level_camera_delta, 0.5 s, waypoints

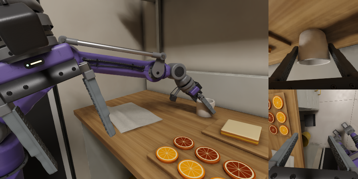R -87 128 189, 23 97 12, -84 26 -48, 80. L 313 274 633, 63 77 12, -18 0 98, 80. Camera 310, -2 25 97, 100 7 0

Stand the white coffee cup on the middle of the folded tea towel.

R500500500 L499500500500500500460
